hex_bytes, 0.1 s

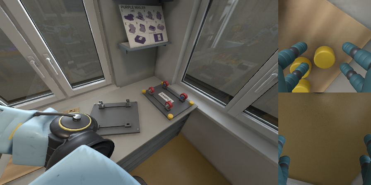R 328 691 -231, 0 100 0, 57 -1 82, 112, tips 19 -66 131, 19 66 131, -19 66 131, -19 -66 131. L -486 624 231, 0 100 0, 82 0 -57, 50, tips 19 33 131, 19 -33 131, -19 -33 131, -19 33 131. Base. Head 44 41. Camera 1341, 0 65 76, 100 0 0

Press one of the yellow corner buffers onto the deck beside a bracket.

8008008008008008000008008008008008008008008008008008008007FB7FD8048008008008D8800800800800800800800800800800800800800800800800800
